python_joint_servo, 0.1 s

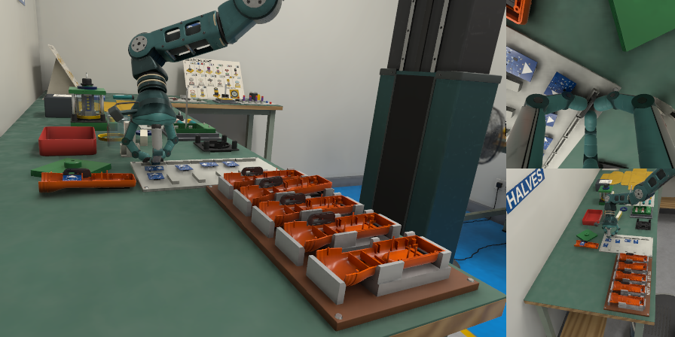R joints 29 33 37 29 -92 52, 468 -166 4, 0 -7 -100, 8 -99 7, 13, tips 0 -15 137, 12 7 136, -13 8 136. Torso joints 799. Base. Camera 537 634 225, -35 -90 -27, -94 34 8
arm.servo_j([0.510, 0.580, 0.643, 0.507, -1.604, 0.904])
arm.gripper.move(0.013)
arm.move_thumb(0.000, -0.015, 0.137)
arm.move_index(0.012, 0.007, 0.136)
arm.move_middle(-0.013, 0.008, 0.136)
torso.move(0.799)
base.move(0.000, 0.000, 0.000)

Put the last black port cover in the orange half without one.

arm.servo_j([0.511, 0.579, 0.646, 0.508, -1.606, 0.905])
arm.gripper.move(0.000)
arm.move_thumb(0.000, -0.011, 0.137)
arm.move_index(0.010, 0.006, 0.137)
arm.move_middle(-0.010, 0.006, 0.137)
